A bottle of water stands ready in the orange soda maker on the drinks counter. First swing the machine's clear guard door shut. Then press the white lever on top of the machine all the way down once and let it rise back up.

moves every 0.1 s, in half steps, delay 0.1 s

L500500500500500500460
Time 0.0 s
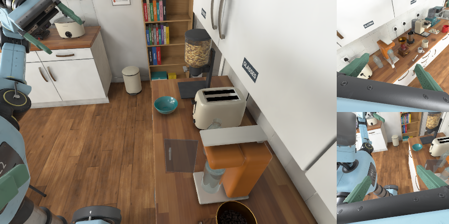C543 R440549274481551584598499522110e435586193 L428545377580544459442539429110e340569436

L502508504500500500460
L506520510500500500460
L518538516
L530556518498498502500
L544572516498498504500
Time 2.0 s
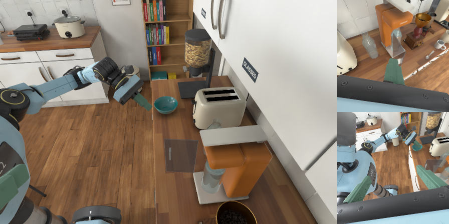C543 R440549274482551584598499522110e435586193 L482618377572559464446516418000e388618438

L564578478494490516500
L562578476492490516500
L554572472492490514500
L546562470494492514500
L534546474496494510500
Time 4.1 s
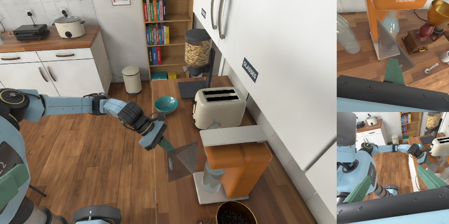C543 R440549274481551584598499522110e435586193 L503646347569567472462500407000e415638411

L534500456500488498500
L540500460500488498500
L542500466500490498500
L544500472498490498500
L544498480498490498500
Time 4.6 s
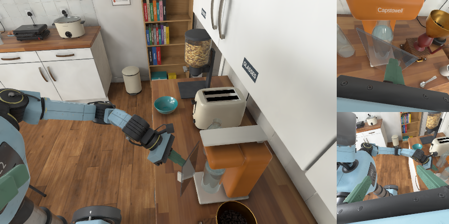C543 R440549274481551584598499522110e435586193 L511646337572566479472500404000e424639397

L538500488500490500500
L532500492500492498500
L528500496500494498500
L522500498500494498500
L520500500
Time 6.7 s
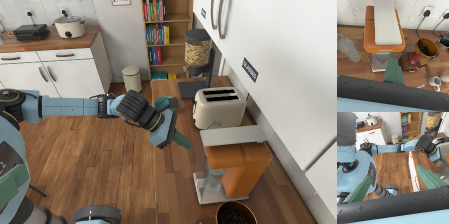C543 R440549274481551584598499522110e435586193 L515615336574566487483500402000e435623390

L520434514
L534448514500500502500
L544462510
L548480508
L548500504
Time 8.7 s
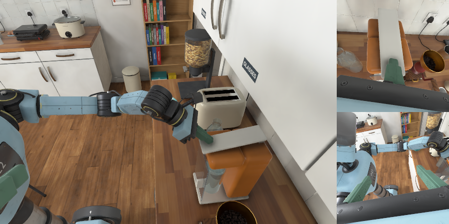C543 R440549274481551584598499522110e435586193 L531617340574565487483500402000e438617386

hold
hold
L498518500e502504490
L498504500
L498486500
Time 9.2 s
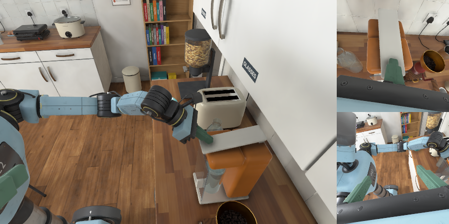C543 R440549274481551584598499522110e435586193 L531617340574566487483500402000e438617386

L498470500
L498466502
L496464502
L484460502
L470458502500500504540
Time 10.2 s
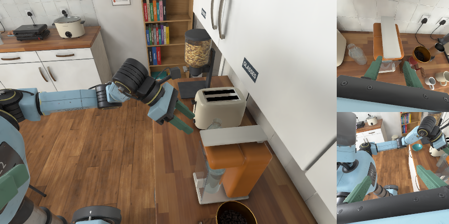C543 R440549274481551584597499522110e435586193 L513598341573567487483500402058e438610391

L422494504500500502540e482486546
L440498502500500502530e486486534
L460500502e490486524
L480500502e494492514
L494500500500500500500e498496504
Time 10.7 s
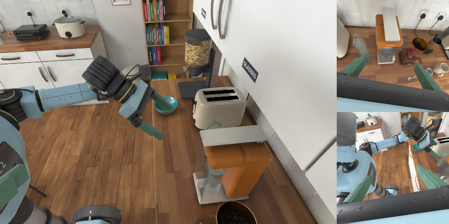C543 R440549274481551584598499522110e435586193 L496597342572568487483500401110e434607401

hold
hold
hold
hold
hold
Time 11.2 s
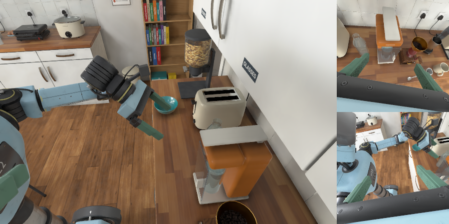C543 R440549274481551584598499522110e435586193 L496597342572568487483500401110e434607402

hold
hold
hold
hold
hold
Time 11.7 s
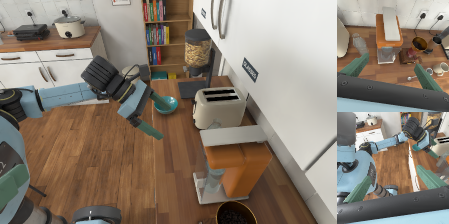C543 R440549274481551584598499522110e435586193 L496597342572568487483500401110e434607402

done
